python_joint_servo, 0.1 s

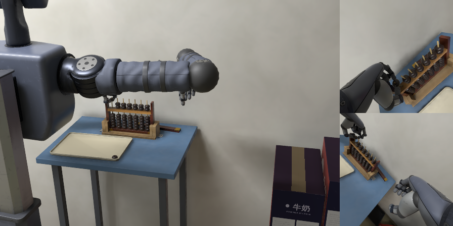R joints 115 84 -121 113 -99 47 -166, 497 -380 1077, 0 0 -100, 95 30 0, 33, tips 15 23 125, 21 71 125, 4 71 126, -12 72 122, -28 73 109. L joints 68 15 -80 89 35 -78 68, 589 -23 994, 0 0 -100, -99 11 0, 11, tips 18 -29 106, 18 -66 108, 6 -45 63, -10 -43 56, -22 -42 51. Torso joints 796. Camera -1049 -842 1707, 87 29 -39, 31 -95 -2
right.servo_j([2.005, 1.468, -2.112, 1.966, -1.722, 0.821, -2.896])
right.gripper.move(0.033)
right.move_thumb(0.015, 0.023, 0.125)
right.move_index(0.021, 0.071, 0.125)
right.move_middle(0.004, 0.071, 0.126)
right.move_ring(-0.012, 0.072, 0.122)
right.move_little(-0.028, 0.073, 0.109)
left.servo_j([1.187, 0.263, -1.398, 1.556, 0.608, -1.366, 1.186])
left.gripper.move(0.011)
left.move_thumb(0.018, -0.029, 0.106)
left.move_index(0.018, -0.066, 0.108)
left.move_middle(0.006, -0.045, 0.063)
left.move_ring(-0.010, -0.043, 0.056)
left.move_little(-0.022, -0.042, 0.051)
torso.move(0.796)

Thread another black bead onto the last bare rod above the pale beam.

right.servo_j([2.005, 1.470, -2.112, 1.967, -1.722, 0.822, -2.897])
right.move_middle(0.004, 0.071, 0.125)
left.servo_j([1.218, 0.265, -1.371, 1.585, 0.640, -1.410, 1.173])
left.gripper.move(0.014)
left.move_thumb(0.017, -0.026, 0.107)
left.move_index(0.016, -0.068, 0.108)
left.move_ring(-0.011, -0.042, 0.056)
left.move_little(-0.021, -0.042, 0.051)
